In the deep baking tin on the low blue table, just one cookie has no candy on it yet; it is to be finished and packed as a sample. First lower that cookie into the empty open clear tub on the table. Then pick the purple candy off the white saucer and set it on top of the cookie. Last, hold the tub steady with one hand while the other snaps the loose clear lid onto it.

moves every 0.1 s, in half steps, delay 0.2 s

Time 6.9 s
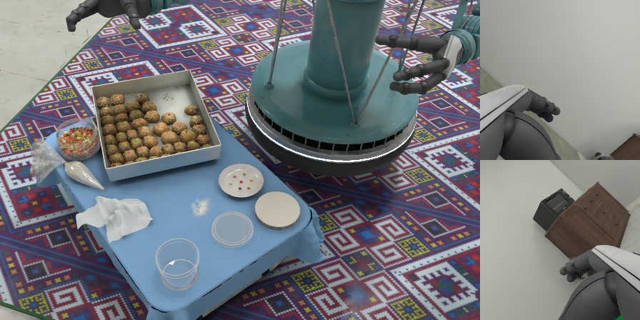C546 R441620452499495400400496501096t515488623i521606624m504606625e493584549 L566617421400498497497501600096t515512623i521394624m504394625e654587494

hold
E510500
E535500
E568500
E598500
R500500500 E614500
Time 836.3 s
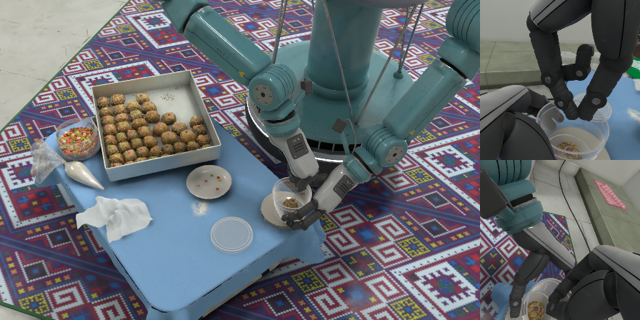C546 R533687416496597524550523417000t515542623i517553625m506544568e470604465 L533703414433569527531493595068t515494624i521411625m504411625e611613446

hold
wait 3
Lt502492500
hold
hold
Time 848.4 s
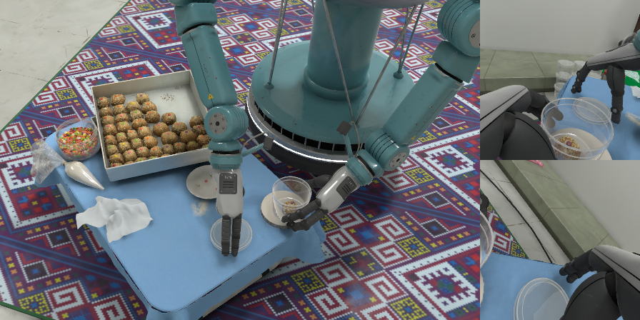C546 R501708401500600498498498400096t515490623i521604625m504604626e482611474 L534705414427564523531501595079t515500624i522406625m504406625e602612442

R500510500
R502506499
R500504500
hold
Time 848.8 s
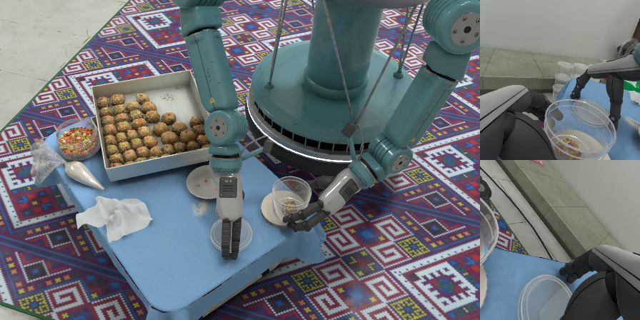C546 R501711401500600498498498400096t515490623i521604625m504604626e484611473 L534704414425562524531500595079t515500624i522406625m504406625e598611441

hold
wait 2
Rt500507501i500496501m500497500
R500502500t500513501i500491501m500491500
Rt500514501i500488501m500488500
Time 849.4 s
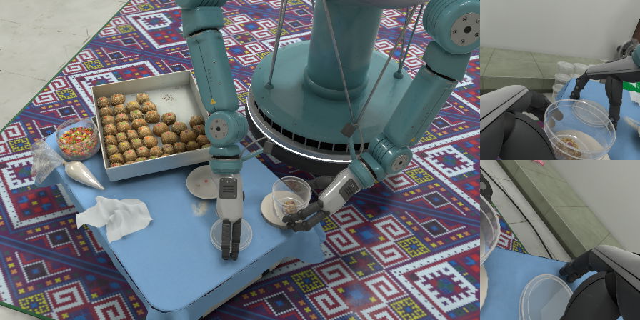C546 R501711401500600498498498400096t515491624i521604625m504604625e484611473 L534704414425562524531500595079t515500624i522406625m504406625e598611441

Rt500505500i500489500m500488500
Rt500502501i500501500m500501500
Rt500506501i500500501m500502500
Rt500508501
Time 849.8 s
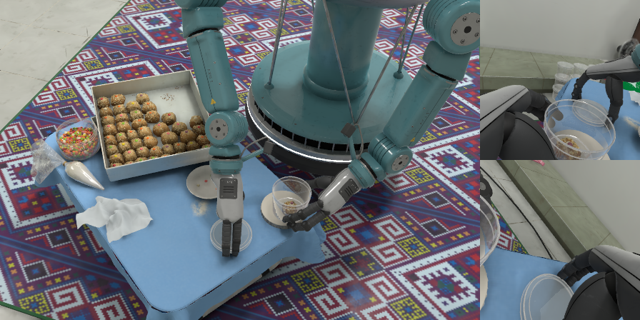C546 R501711400500600498498498400084t515496624i521595626m504595625e485611473 L534704414425562524531500595079t515500624i522406625m504406625e598611441

Ri500498500m501500500
Rm500499500
hold
Ri499497500m500498500
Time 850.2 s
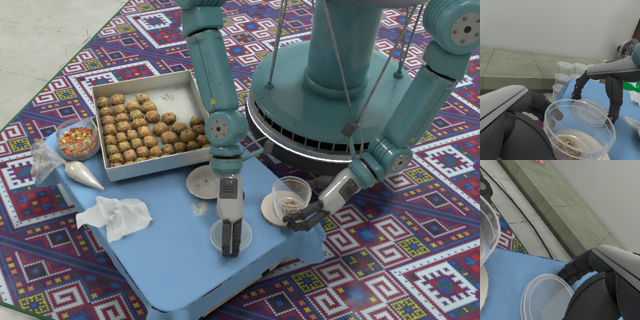C546 R501711401500600498498498400084t515498624i521596626m504598625e484611473 L534704414425562524531500595079t515500624i522406625m504406625e598611441

R498502501498498501500
hold
hold
R498502501497500500500
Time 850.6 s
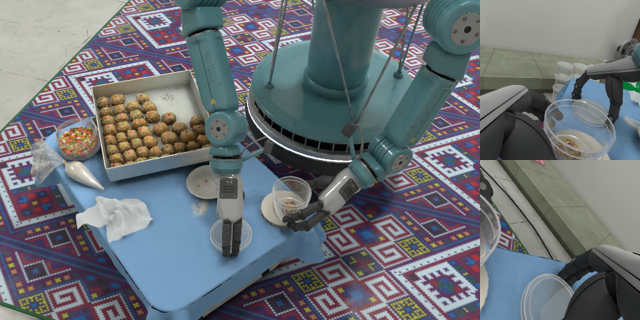C546 R501711401500600498498498400084t515498624i521596625m504597625e484611473 L534704414425562524531500595079t515500624i522406625m504406625e598611441

R498500501
hold
R500500500498500501500
R500498500
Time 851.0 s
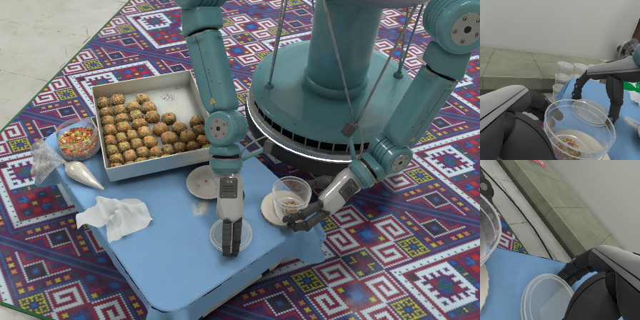C546 R501711401500600498498498400084t515498624i521596625m504597625e484611473 L534704414425562524531500595079t515500624i522406625m504406625e598611441

R500496500
R497494500
R500492500t500507501i500496501
R500492500
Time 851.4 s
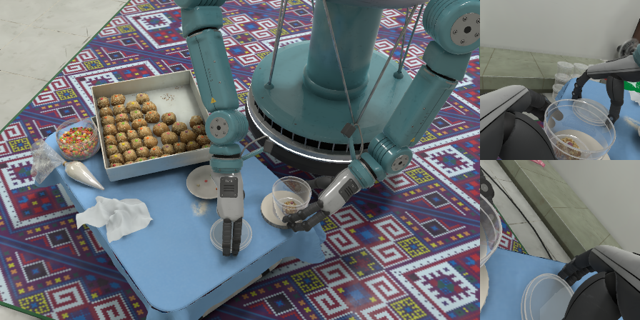C546 R501710401500600497498497400083t515498624i521596625m504597625e484611474 L534704414425562524531500595079t515500624i522406625m504406625e598611441

R500492500
hold
hold
hold
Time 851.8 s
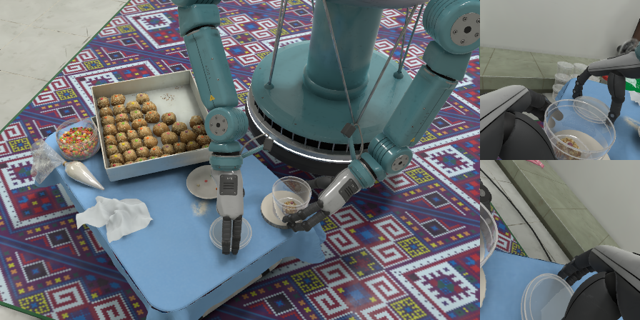C546 R501709401500600497498497400083t515499625i521597626m504597625e482611475 L534704414425562524531500595079t515500624i522406625m504406625e598611441

R500490500
R499476498
R499458498
R503442500e448488521
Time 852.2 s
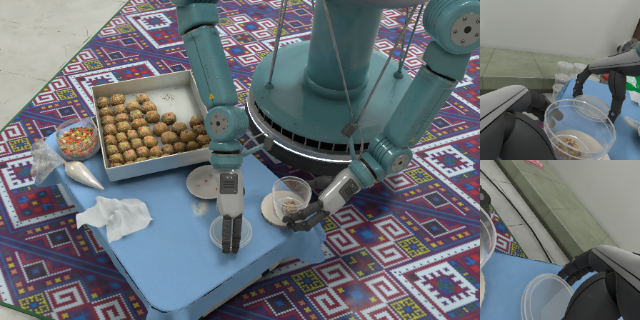C546 R501706401500600497498497400083t515499625i521597626m504597625e480611476 L534704414425562524531500595079t515500624i522406625m504406625e598611441

R509432506500504500500e452488525
R517430510500510500500e470494527 L500500500
R535442517502520499500
R550460521502530499500
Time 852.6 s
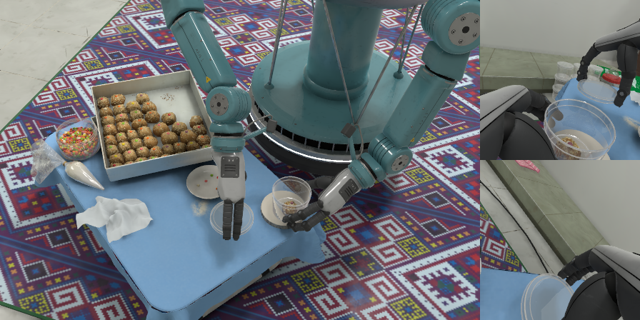C546 R503693402500600497495497400083t515499625i521597626m504597625e471609481 L534704414425561524531500595079t515500624i522406625m504406625e597611441

R564476527502534499500
R568486529500534500500
R570496531500530500500
R571502530500524500500
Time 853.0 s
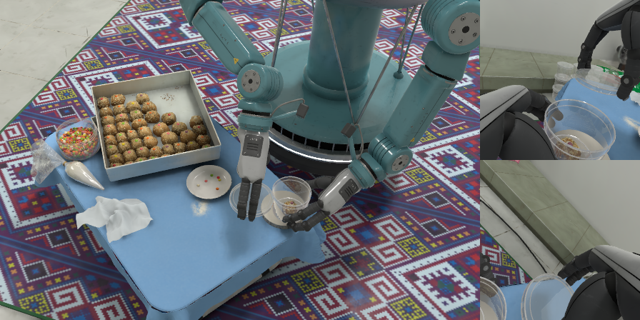C546 R515686407500600498472498404083t515499625i521597626m504597625e482613488 L534704414425561524531500595079t515500624i522406625m504406625e597611441

R568504529501518502500e560508508
R562506527501514502500
R545506521500508500500t499505500m500497500
R529504513500504500500
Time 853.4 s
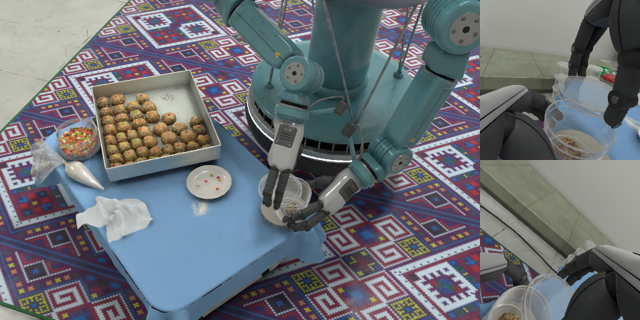C546 R529687413499600498458498409083t515499625i521597626m504597625e495615490 L534704414425561524531500595079t515500624i522406625m504406625e597611441

R515502507500502500500
hold
hold
R500500500
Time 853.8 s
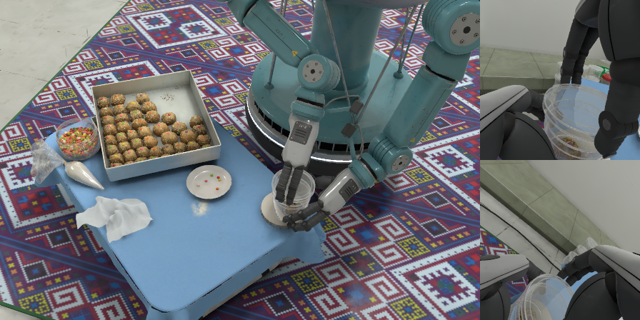C546 R533688415499600498456498410083t514498624i521596626m504597625e499615491 L534704414425561524531500595079t515500624i522406625m504406625e597611441

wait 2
R500502500500502500500t501506501
R500506500500506500500
R500508500499508498500
R500508500500508497500
R497508500502508499500
R497506500500506500500
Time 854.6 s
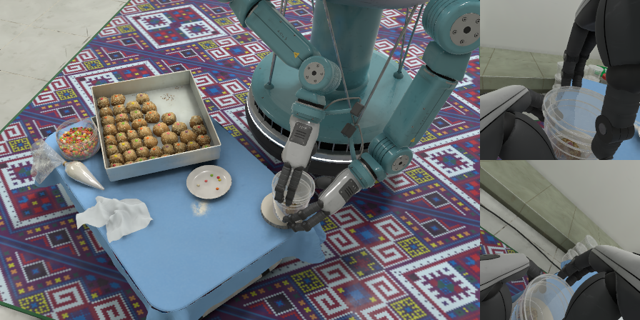C546 R533689415500600498453498412083t515498624i521596626m504597625e501615490 L534704414425561524531500595079t515500624i522406625m504406625e598611441

R499504498499504498500
R500504500500504500500
R500502500500502500500
hold
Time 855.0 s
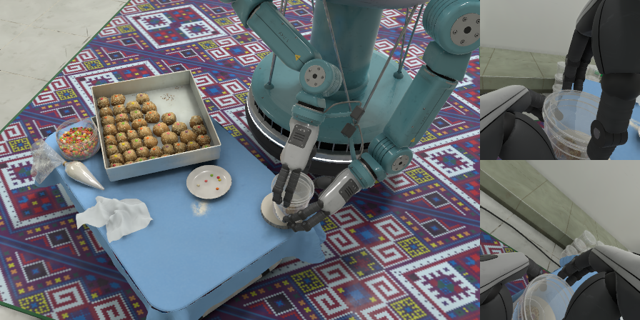C546 R533690415501600498449499414083t515498624i521596626m504597625e502615490 L534704414425561524531500595079t515500624i522406625m504406625e598611441

hold
hold
R500502500
hold
R500502500
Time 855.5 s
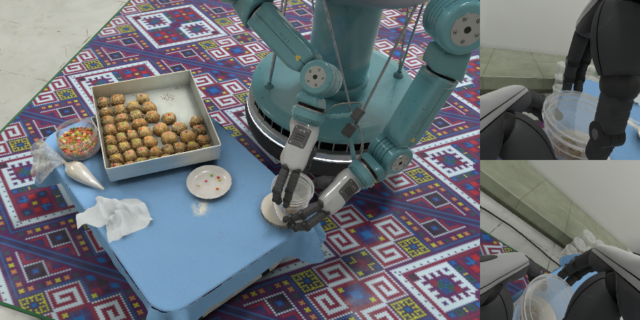C546 R533690415501600498449499414083t515498624i521596626m504597625e502615490 L534704414425561524531500595079t515500624i522406625m504406625e598611441

R500502500
R500504500
R502504499
hold
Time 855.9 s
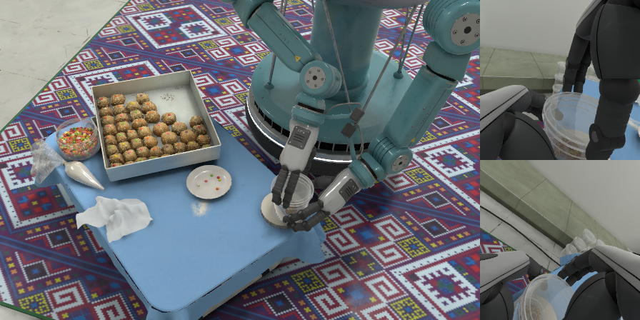C546 R533691415501600498449499414083t515498624i521596626m504597625e502615490 L534704414425561524531500595079t515500624i522406625m504406625e598611441

R500502500
R498504501
R500504500
R500504500
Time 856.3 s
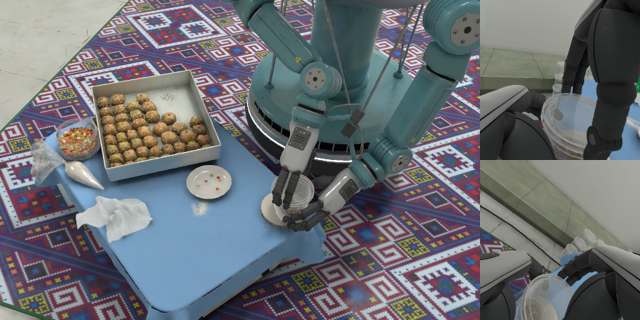C546 R533692415501600498449499414083t515498624i521596626m504597625e502615489 L534704414425561524531500595079t515500624i522406625m504406625e598611441

hold
R500502500
R500502500
R500502500
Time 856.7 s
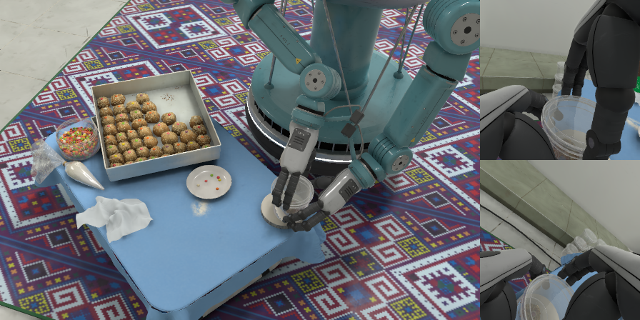C546 R533692415501600498449499414083t515498624i521596626m504597625e502615489 L534704414425561524531500595079t515500624i522406625m504406625e598611441

hold
hold
hold
hold
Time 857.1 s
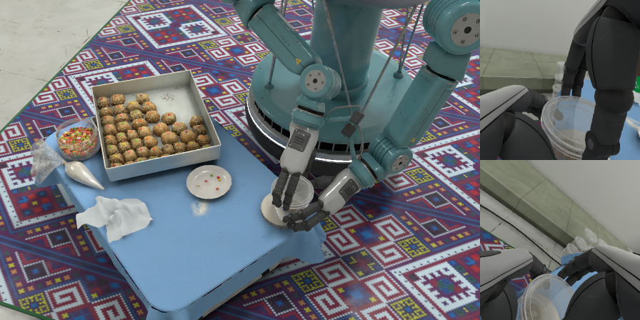C546 R533692415501600498449499414083t515498624i521596626m504597625e502615489 L534704414425561524531500595079t515500624i522406625m504406625e598611441

Lt500497500i500503500m500503500
Lt500491500i500508500m500509500
Lt500498500i500501500m500501500
Lt500494500i500503500m500502500
Lt500493500i499503500
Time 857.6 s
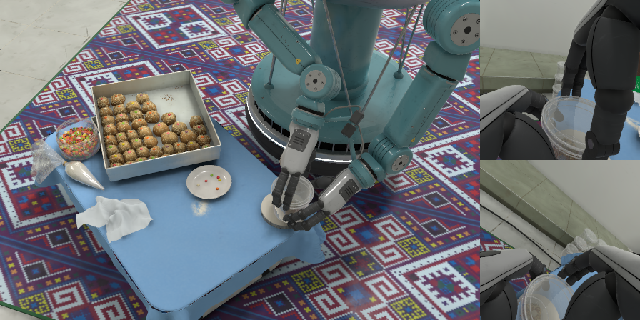C546 R533692415501600498449499414083t515499624i521596626m504597625e502615489 L534704414425561524531500595070t515496624i522410625m504412625e598611441

Li499505500m500502500
Lt501493500i500505500m500503500
Lt501493500i500506500
hold
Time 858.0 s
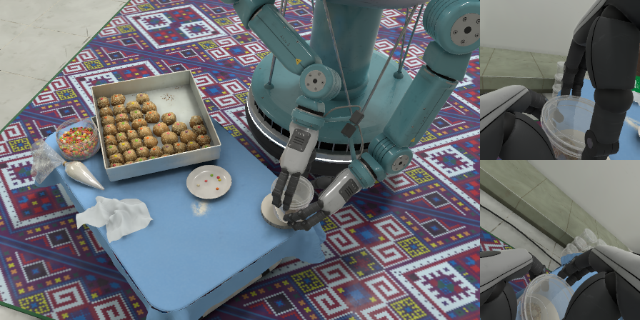C546 R533692415501600498449499414083t515499624i521596626m504597625e502615489 L534704414425561524531500595069t515495624i521411625m504412625e598611441

hold
hold
hold
hold
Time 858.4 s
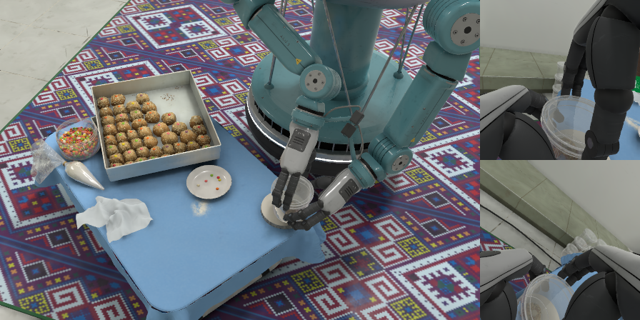C546 R533692415501600498449499414083t515499624i521596626m504597625e502615489 L534704414425561524531500595068t515495624i521411625m504412625e598611441

hold
hold
R500498500
hold
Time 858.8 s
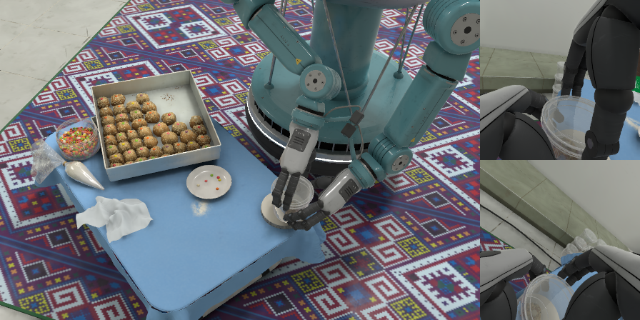C546 R533692415501600498449499414083t515499624i521596626m504597625e502615489 L534704414425561524531500595068t515495624i521411625m504412625e598611441

R500496500
R500496500
R500496500
R500496500
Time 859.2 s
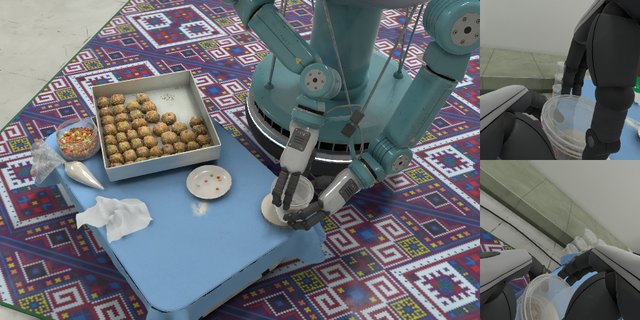C546 R533692415501600498449499414083t515499624i521596626m504597625e502615489 L534704414425561524531500595068t515495624i521411625m504412625e598611441

R500496500
R500496500
hold
hold
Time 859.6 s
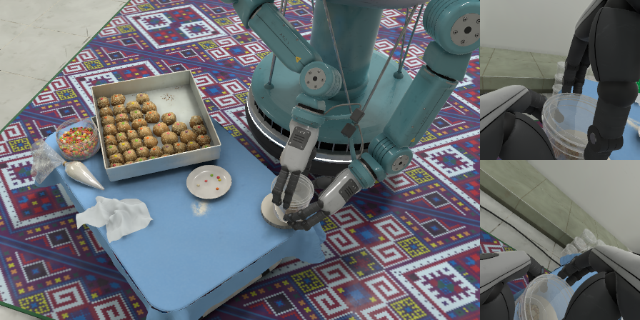C546 R533691415500600498449499414083t515499624i521596626m504597625e502615490 L534704414425561524531500595068t515495624i521411625m504412625e598611441

hold
hold
hold
R502498499
R500498497
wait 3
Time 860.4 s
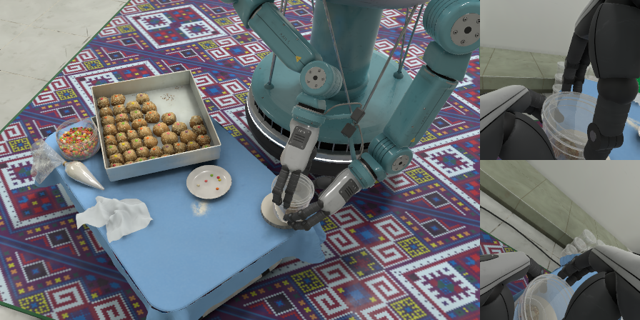C546 R533691415501600498449499414083t515499624i521596626m504597625e502615490 L534704414425561524531500595068t515495624i521411625m504412625e598611441

hold
R502502499
hold
R500502500
R498504501
hold
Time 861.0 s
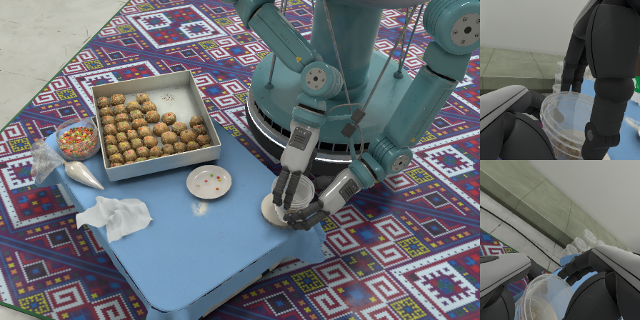C546 R533691414501600498449499414083t515499624i521596626m504597625e502615489 L534704414425561524531500595068t515495624i521411625m504412625e598611441

R500502500
R500502500
hold
R500502500
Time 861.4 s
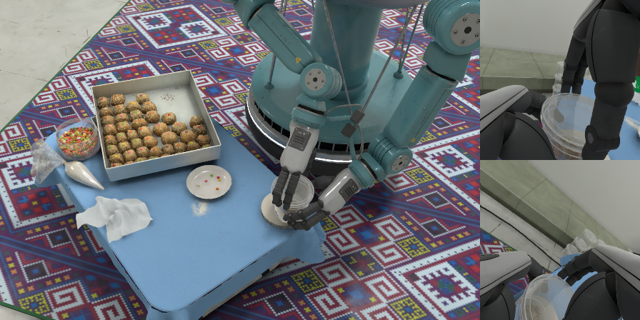C546 R533692415501600498449499414083t515499624i521596626m504597625e502615489 L534704414425561524531500595068t515495624i521411625m504412625e598611441

R500502500
R500502500
R500502500 Lt500493501
R500502500
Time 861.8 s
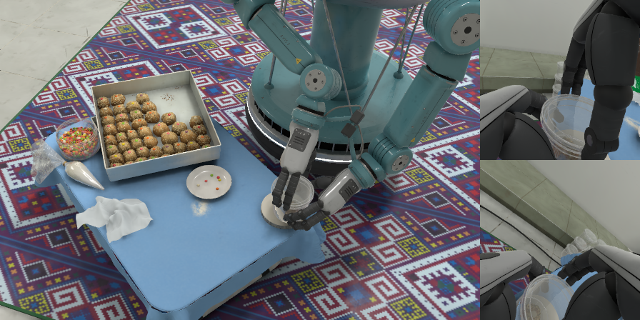C546 R533692415501600498449499414083t515499624i521596626m504597625e503615489 L534704414425561524531500595068t515495624i521411625m504412625e598611441

R500502500
R500504500
hold
hold
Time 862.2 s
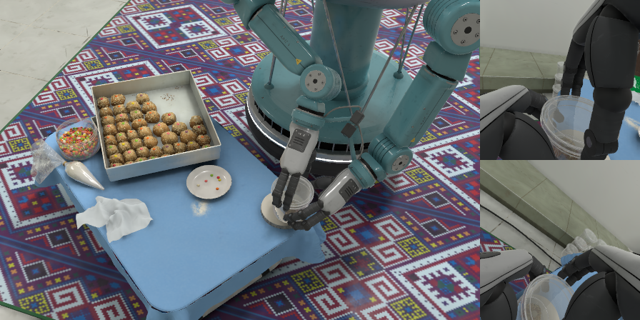C546 R533692415501600498449499414083t515499624i521596626m504597625e503615489 L534704414425561524531500595068t515495625i521411625m504412625e598611441

R500504500
hold
R500500500
hold
hold
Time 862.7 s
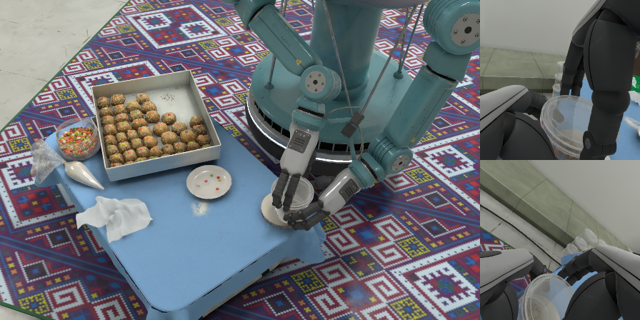C546 R533693414500600498449499414083t515499624i521596626m504597625e503615489 L534704414425561524531500595068t515495625i521411625m504412625e598611441

hold
hold
hold
R500500500
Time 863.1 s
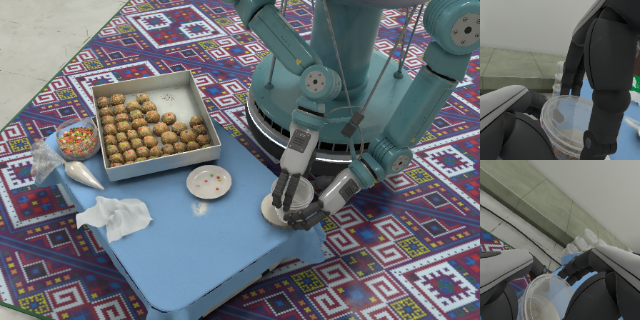C546 R533693414501600498449499414083t515499624i521596626m504597625e503615489 L534704414425561524531500595068t515495625i521411625m504412625e598611441

R500498500
hold
R500498500
R500496500
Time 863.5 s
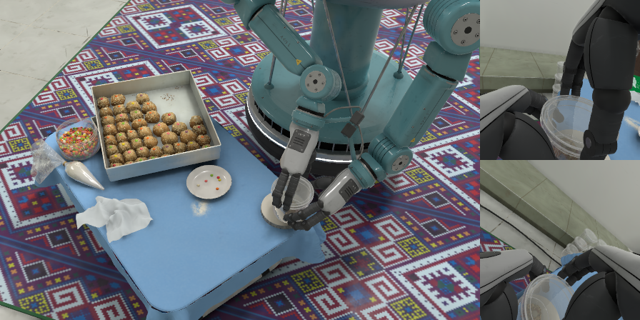C546 R533692415501600498449499414083t515499624i521596626m504597625e503615489 L534704414425561524531500595068t515495625i521411625m504412625e598611441

R500494500
R500494500
R500494500 Lt499493500i501505501
R500494500
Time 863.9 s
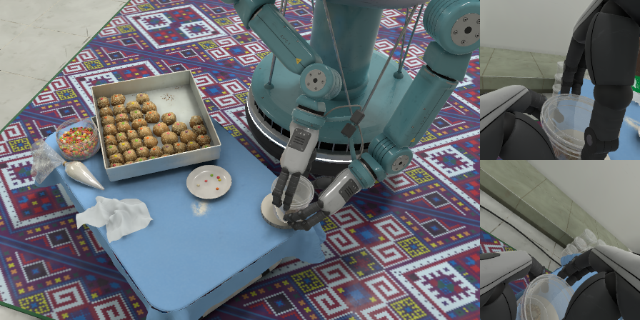C546 R533691414501600498449499414083t515499624i521596626m504597625e503615489 L534704414425561524531500595068t515495625i521411625m504412625e598611441

R500492500
R500492500
R500492500
hold
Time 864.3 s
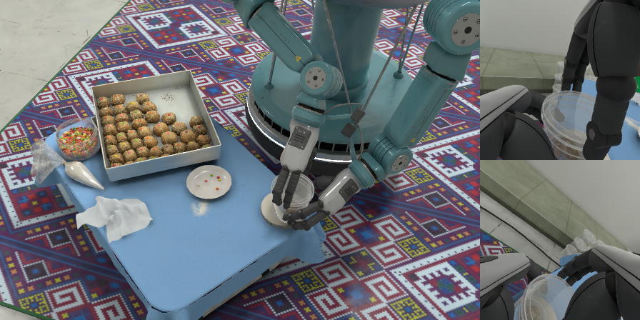C546 R533690415501600498449499414083t515499624i521596626m504597625e502615490 L534704414425561524531500595068t515494625i522411626m504412625e598611441

R500498500
hold
hold
R492496496500498500500
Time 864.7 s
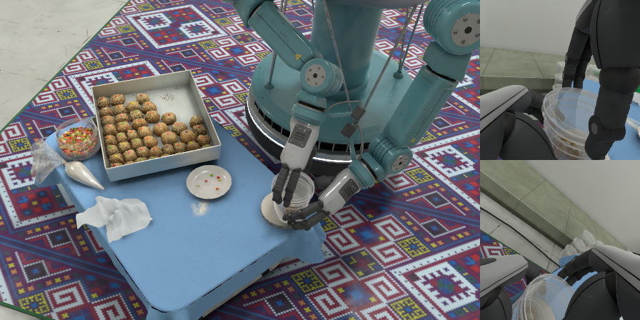C546 R533689415501600498449499414083t515499624i521596626m504597625e502615490 L534704414425561524531500595068t515494625i522411626m504412625e598611441

R481492491500496500500
R464494484500490500500
R447498479500482500500
R438498473498476501500
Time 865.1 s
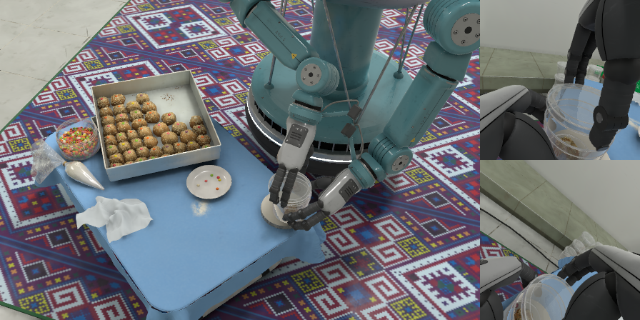C546 R529688413501600498452499412083t515499624i521596626m504597625e498615490 L534704414425561524531500595068t515494625i522411626m504412625e598611441

R432500471498474501500
R429502470501472502500 Lt501494500i499506500
R429506470501472502500
R438522473500470500500e437482472
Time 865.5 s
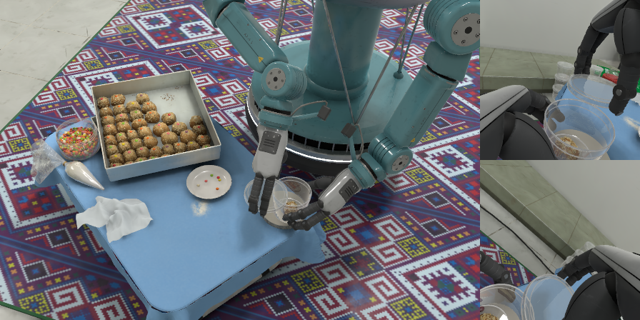C546 R515688407500600498469498405083t515499624i521596626m504597625e484613488 L534704414425561524531500595068t515494625i522411626m504412625e598611441

R446540477500470500500e451484467
R458556483500474500500e477490465
R473566490499478498500e501496464 Le500500500
R485564493499484498500
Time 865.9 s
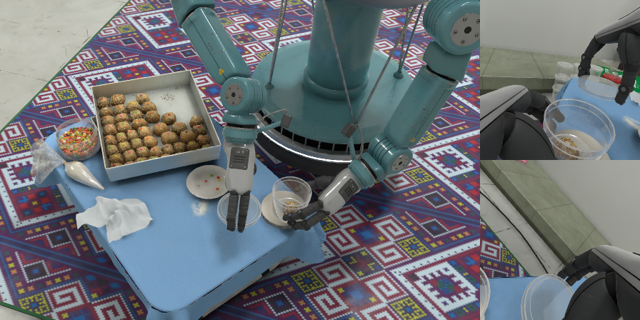C546 R503696402500600498490498401083t515499624i521596626m504597625e475610482 L534704414425561524531500595068t515495625i522411626m504413625e599611441

R492556496500490500500
R497540500
R498526501
R500516500
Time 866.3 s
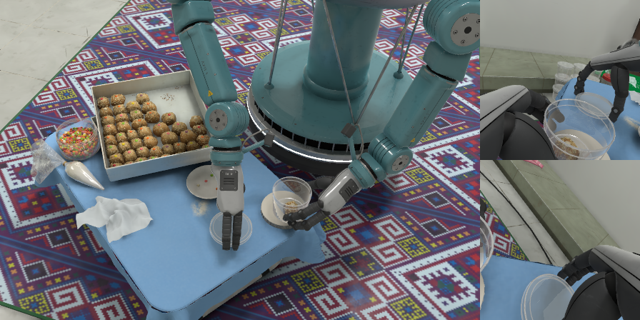C546 R501708401500600498498498400083t515499624i521596626m504597625e480611475 L534704414425562524531500595068t515495625i522411626m504413625e598611441

R502512499
R500508500
hold
hold
